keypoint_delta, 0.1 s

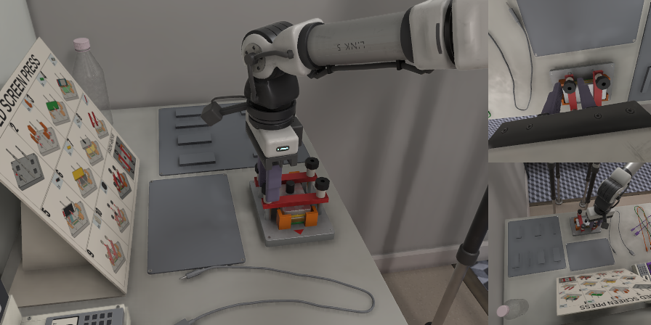R 39 436 562, 1 100 0, -25 0 97, 30. Base. Camera 1268, 0 57 82, 100 0 0

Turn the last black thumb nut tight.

R500500500521500511480500489 B500500500
